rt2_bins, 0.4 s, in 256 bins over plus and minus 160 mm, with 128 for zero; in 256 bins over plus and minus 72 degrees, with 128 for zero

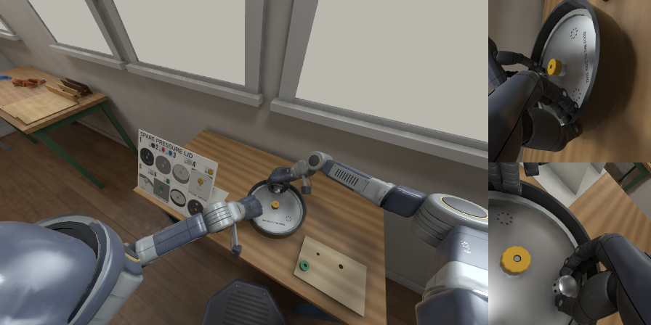R 526 -33 939, 0 0 -100, 8 100 0, 21, tips 14 28 124, 23 64 125, 5 64 125, -10 43 56, -22 42 51. L 392 65 944, 36 21 -91, -50 87 0, 0, tips 16 -39 124, 24 -53 125, 8 -52 125, -10 -43 56, -22 -42 51. Base. Camera 112 18 1557, 65 15 -74, 23 -97 0

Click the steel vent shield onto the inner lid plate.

0 128 128 125 128 128 130 179 126 112 132 129 137 129 128 138 131 128 127 128 128 128 128 127 128 127 128 128 128 239 128 145 133 129 119 130 129 118 132 128 128 128 128 128 128 128 128 128
